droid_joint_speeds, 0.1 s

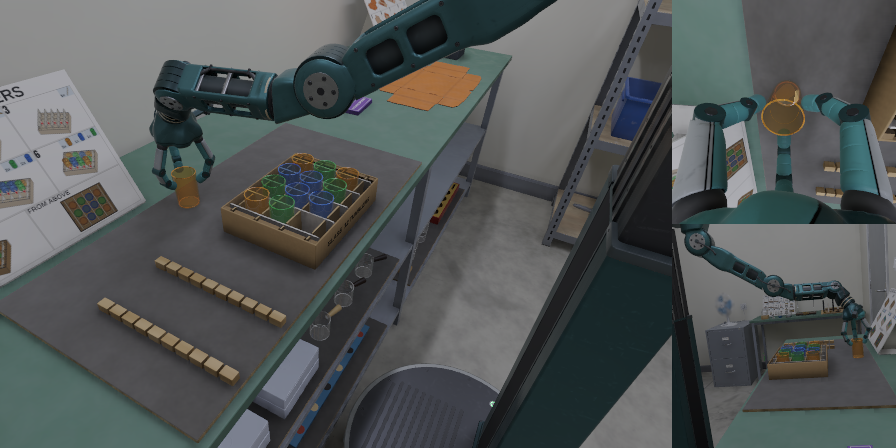R joints -12 48 40 -36 -56 -126, 688 64 81, 9 -5 -99, -86 50 -10, 49, tips 0 -33 152, 28 16 152, -29 17 152. Torso joints 715. Base. Camera 57 622 569, 34 -72 -61, -88 -47 5

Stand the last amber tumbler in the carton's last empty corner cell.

[0.00, 0.00, 0.01, 0.00, 0.00, 0.00, 0.71, 0.000, 0.000, 0.000, 0.011, 0.005, 0.005, 0.012, -0.007, 0.000, 0.000, 0.000, 0.000, 0.00]
